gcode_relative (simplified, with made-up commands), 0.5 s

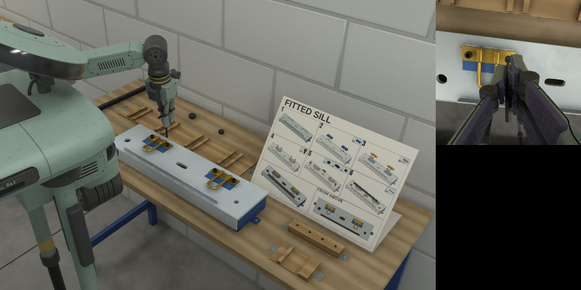R 564 148 170, 10 3 -99, 25 -97 0, 5. Base. Camera -156 -898 976, 54 60 -59, 75 -67 1

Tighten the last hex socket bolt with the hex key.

G91 G1 X-3.0 Y2.8 Z5.7 A0.2 B-0.1 C58.3 S0.0
